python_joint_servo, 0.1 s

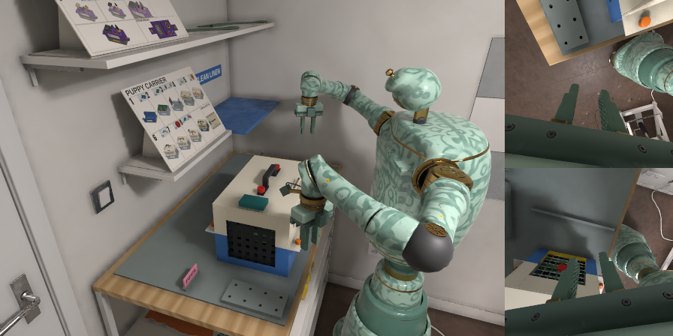R joints 117 75 -87 119 -126 140 -107, 356 -360 1204, 0 -1 -100, -98 -17 0, 30. L joints 103 65 -87 118 140 -122 47, 397 302 1132, 0 2 -100, -76 -65 -1, 30. Torso joints 391. Base. Camera 497 1044 1728, 6 -89 -45, -100 -6 -1
right.servo_j([2.042, 1.308, -1.520, 2.071, -2.206, 2.435, -1.868])
right.gripper.move(0.030)
left.servo_j([1.799, 1.133, -1.511, 2.065, 2.443, -2.137, 0.821])
left.gripper.move(0.030)
torso.move(0.391)
base.move(0.000, 0.000, 0.000)

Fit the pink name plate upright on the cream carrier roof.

right.servo_j([2.042, 1.304, -1.520, 2.070, -2.207, 2.436, -1.866])
left.servo_j([1.797, 1.135, -1.510, 2.062, 2.442, -2.136, 0.816])
base.move(0.001, 0.040, -0.080)
